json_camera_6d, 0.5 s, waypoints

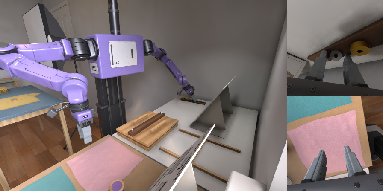R -232 166 555, 4 95 32, -67 -22 71, 40. L 445 33 1211, 59 76 26, 0 -32 95, 37. Base. Camera 1239, -3 -95 -32
{"right": {"position": [-0.232, 0.166, 0.555], "rotation": [-0.743, 0.240, -0.624, -0.668, -0.215, 0.712], "gripper": 0.040}, "left": {"position": [0.445, 0.033, 1.211], "rotation": [-0.805, 0.564, 0.185, -0.004, -0.318, 0.948], "gripper": 0.037}, "base": [0.000, 0.000, 0.000]}

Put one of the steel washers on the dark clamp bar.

{"right": {"position": [-0.232, 0.166, 0.555], "rotation": [-0.743, 0.240, -0.625, -0.668, -0.216, 0.712], "gripper": 0.040}, "left": {"position": [0.444, 0.027, 1.210], "rotation": [-0.805, 0.563, 0.186, -0.004, -0.318, 0.948], "gripper": 0.000}, "base": [0.000, 0.000, 0.000]}
